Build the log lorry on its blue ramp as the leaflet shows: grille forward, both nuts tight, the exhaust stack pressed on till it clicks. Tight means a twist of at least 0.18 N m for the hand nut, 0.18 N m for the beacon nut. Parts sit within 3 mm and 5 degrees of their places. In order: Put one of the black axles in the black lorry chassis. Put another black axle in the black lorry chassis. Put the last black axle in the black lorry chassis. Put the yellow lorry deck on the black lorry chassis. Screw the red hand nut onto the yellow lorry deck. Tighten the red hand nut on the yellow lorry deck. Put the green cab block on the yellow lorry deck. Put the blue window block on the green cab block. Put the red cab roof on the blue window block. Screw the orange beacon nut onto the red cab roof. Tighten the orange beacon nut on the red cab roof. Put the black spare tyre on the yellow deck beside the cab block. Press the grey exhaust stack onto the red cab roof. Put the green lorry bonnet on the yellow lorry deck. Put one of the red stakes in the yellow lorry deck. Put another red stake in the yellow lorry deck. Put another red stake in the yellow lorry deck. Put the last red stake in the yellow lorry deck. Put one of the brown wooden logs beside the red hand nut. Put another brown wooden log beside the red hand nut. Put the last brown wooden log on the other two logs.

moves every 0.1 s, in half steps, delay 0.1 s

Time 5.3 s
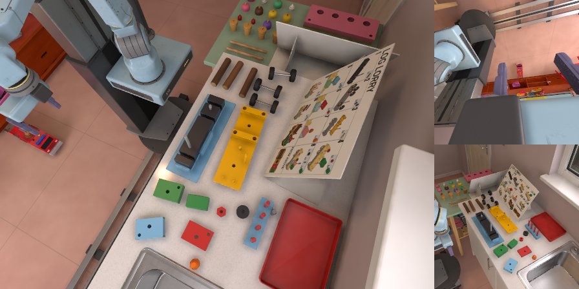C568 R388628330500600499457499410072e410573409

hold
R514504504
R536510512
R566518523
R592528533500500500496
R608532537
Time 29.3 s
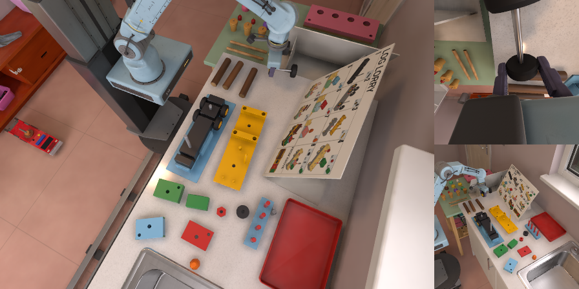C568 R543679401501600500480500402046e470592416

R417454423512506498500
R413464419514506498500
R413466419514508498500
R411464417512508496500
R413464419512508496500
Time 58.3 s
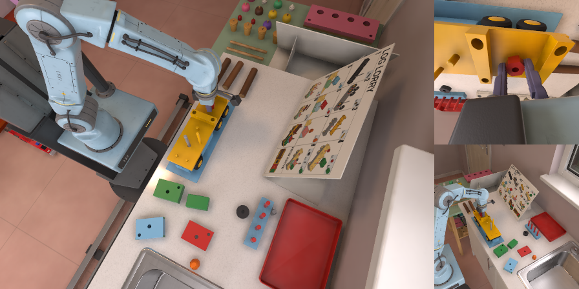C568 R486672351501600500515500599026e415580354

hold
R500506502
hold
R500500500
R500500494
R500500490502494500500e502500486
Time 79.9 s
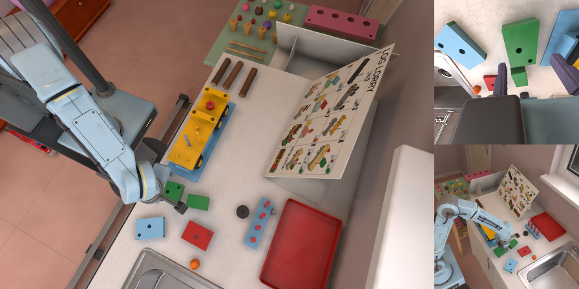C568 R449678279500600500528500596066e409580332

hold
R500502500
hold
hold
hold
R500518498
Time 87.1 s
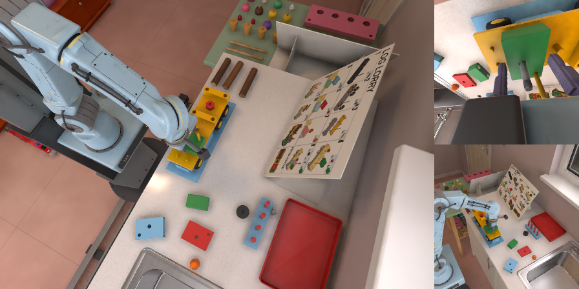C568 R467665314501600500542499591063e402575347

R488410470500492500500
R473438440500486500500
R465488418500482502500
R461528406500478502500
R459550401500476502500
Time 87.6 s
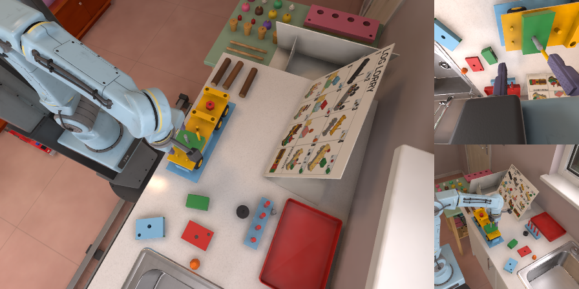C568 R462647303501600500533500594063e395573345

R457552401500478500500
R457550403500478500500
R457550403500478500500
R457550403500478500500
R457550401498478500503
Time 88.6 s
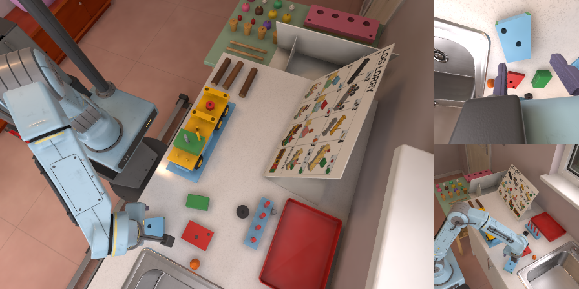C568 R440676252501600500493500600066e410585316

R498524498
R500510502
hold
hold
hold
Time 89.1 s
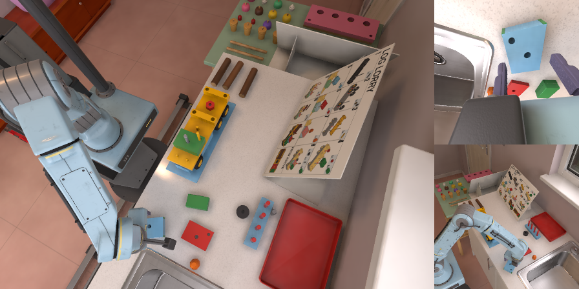C568 R439683250500600499491501600066e412587313

hold
R498520500
R498540500
R500542500
R500528504
R498514504
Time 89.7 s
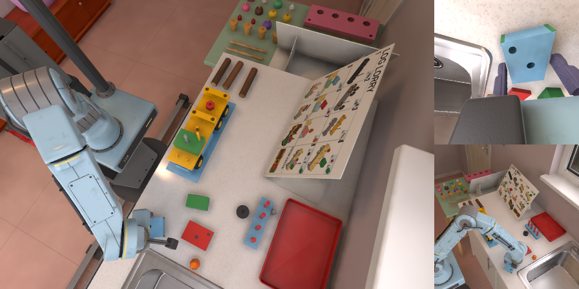C568 R439690250500600499491501600066e414590311

hold
R500500500
R500498500500500500460
R500500500500500500460
R500500500500500500460
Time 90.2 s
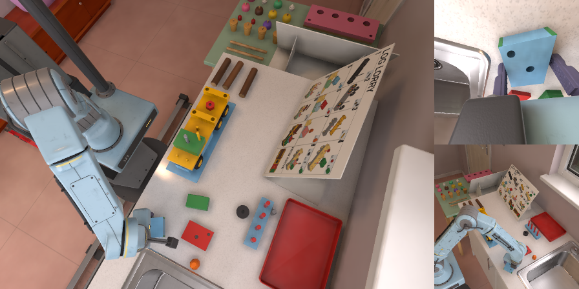C568 R439691251500600499491501600059e414590311

R500500500500500500490
R500500500500500500490
R500500500500500500490
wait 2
R502478502500498500500
R504454508500492500500
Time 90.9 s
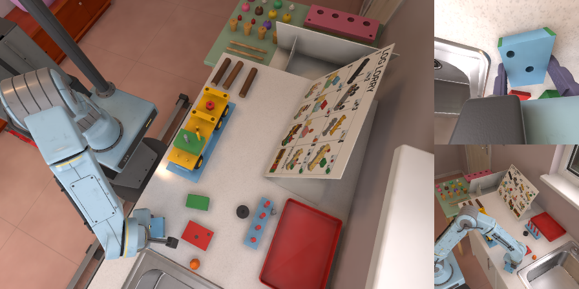C568 R439691251500600499491501600057e414590311

R514436534500466500500
R527432564500438500500
R537440584500420500500
R539448592500410502500
R541454595500406502500
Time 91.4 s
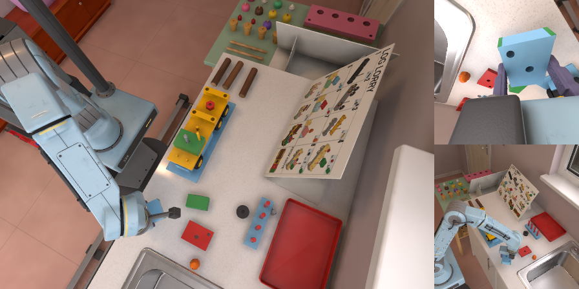C568 R444675263501600499452501587057e406582322

R541454597502406500500
R541454593502406500500
R543452595500404502500
R541454595500408502500
R541454593502408500500
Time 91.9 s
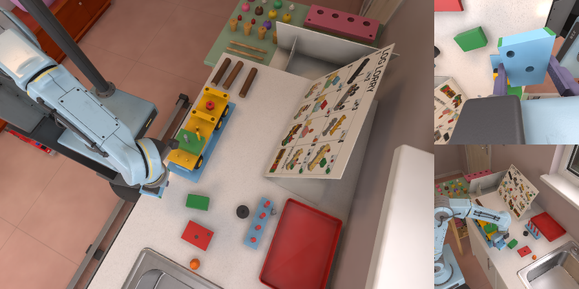C568 R456662289500600499401500515057e398575335

R541454593502406500500
R541454593500406500500
R541454593500406500500
R539458590500412500500
R533482574500428500500
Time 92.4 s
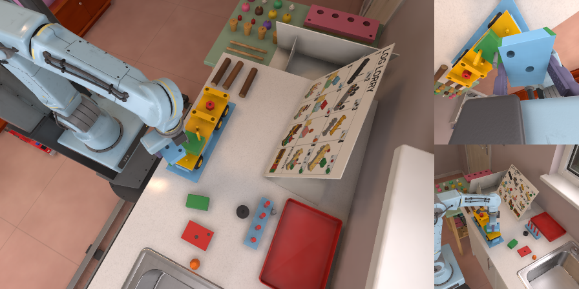C568 R467650315500600499426499433057e394573342

R523506552502450500500
R512518524502474498500
R502518508
hold
R500504498
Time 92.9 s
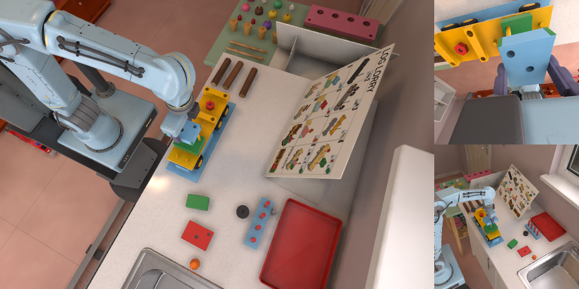C568 R472650327501600499459500409057e396574344

hold
hold
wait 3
R502510502500500502500
R504520502
R504526502
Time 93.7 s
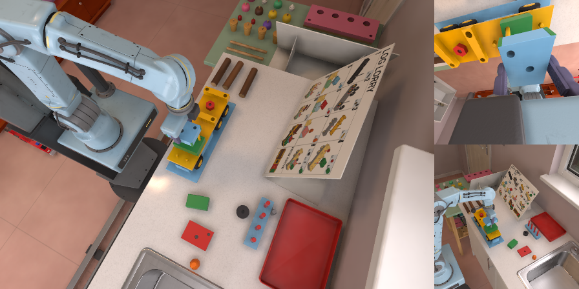C568 R472651327500600499459500409057e396574344

R500528500
R500540500
R500548500
R500542500
R500528500498500500500
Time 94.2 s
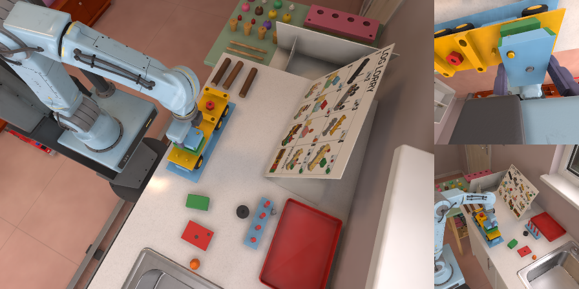C568 R473661328500600500459499409057e400575342

R500514500
hold
hold
hold
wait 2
R500502500500500500510
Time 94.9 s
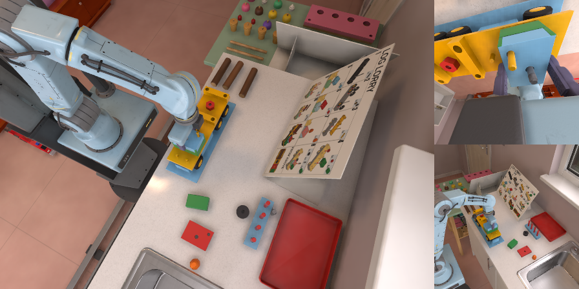C568 R473665328500600499459499409057e402576342

R500502500500500500506
hold
hold
hold
hold
R500476502
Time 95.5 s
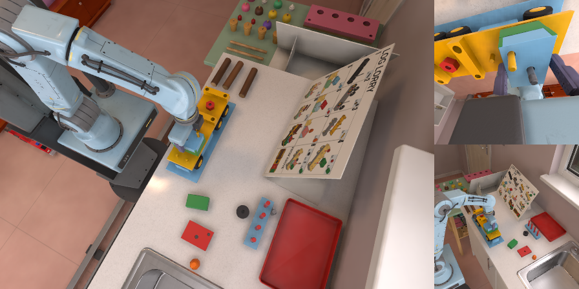C568 R473665328500600499459499409063e402576342

R502448502
R502422490
R504416470
R505460434502502500500
R509518404
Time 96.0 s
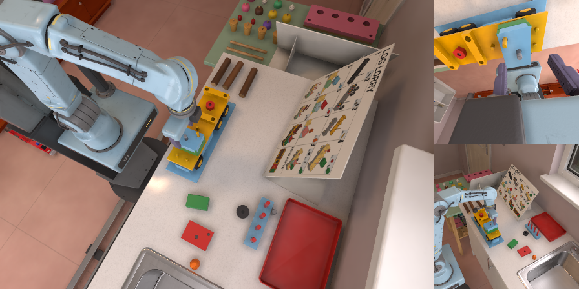C568 R473649323500600499459499409063e397574343

R511550386e537520444
R509552386500502500500
R507550388
R509552388500502498500
R509552390
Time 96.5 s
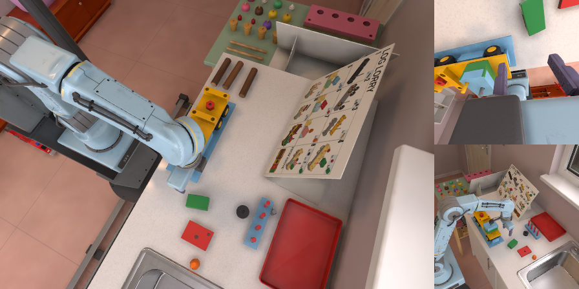C568 R476661293499600500457499410063e407580329

R509552390498502498503
R509554390
R507556396
R505564422500502500500
R503564456
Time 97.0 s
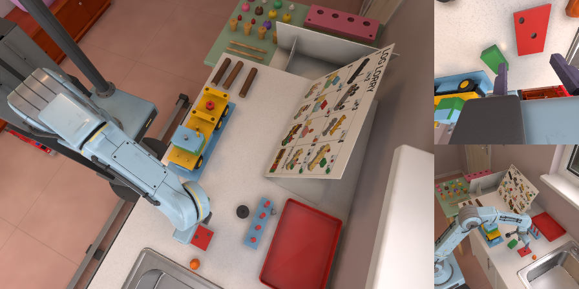C568 R478676264500600499456499410066e417592311

R504548482
R502526496
R500512502
hold
hold
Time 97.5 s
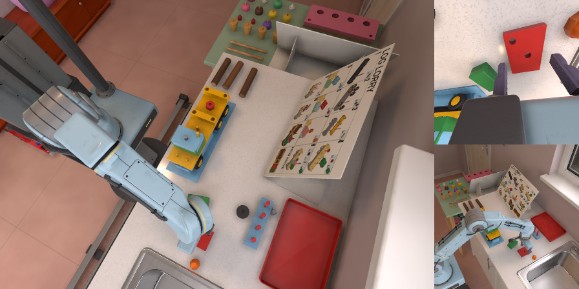C568 R478686260500600499456499410066e421597305

R500500500
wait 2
R498518500
R498532498500498498500
R498532496
R498522496
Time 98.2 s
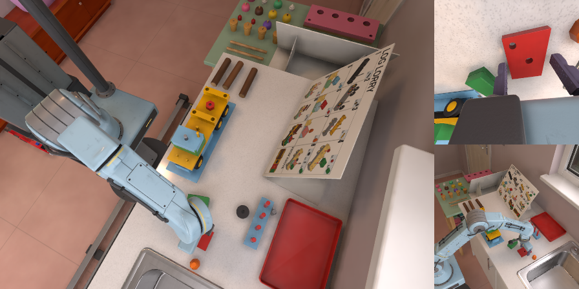C568 R478690259501600499456499410066e422598304

hold
hold
R500500500500502500460
R500500500500500500460
R500500500500500500460
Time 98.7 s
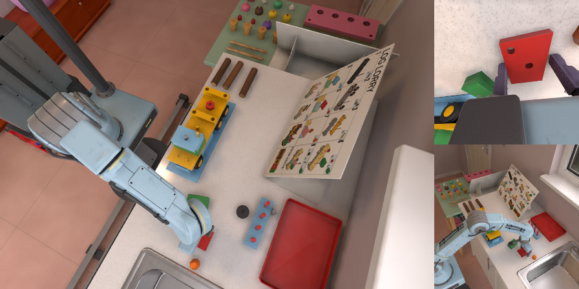C568 R478692259501600499456500410060e422599303

R500500500500500500460
R500500500500500500490
R500500500500500500490
R500500500500500500490
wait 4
R500478502
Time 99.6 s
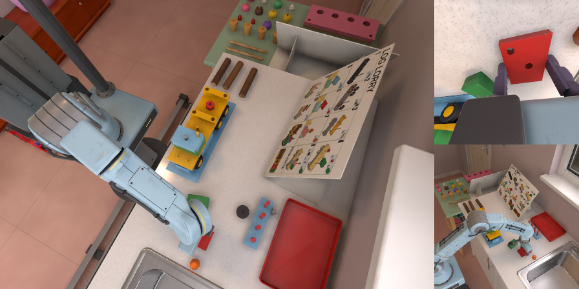C568 R478692259501600499456500410057e422600303

R500454508
R496434534
R495428560
R493430582
R493436596500498502500
